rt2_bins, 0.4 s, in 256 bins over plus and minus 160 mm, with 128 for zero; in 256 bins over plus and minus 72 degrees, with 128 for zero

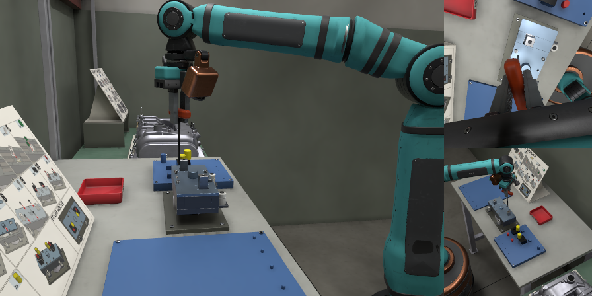R 614 -87 1111, 0 0 -100, -69 -72 0, 17. Camera 450 753 1241, 7 -97 -23, -100 -8 3

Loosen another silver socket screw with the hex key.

0 116 134 129 128 127 44 255
